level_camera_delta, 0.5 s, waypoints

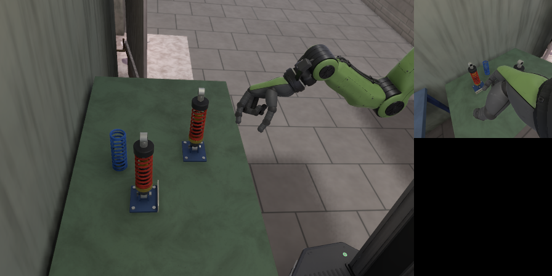R 174 547 694, -29 76 -58, -76 19 62, 33, tips 15 14 124, 15 80 126, 7 44 74, -10 40 66. Base. Camera 916, 8 66 75, 99 -11 0

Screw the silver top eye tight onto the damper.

R497502500500500499501t500500500i500500500m500500499r500500499 B609486346
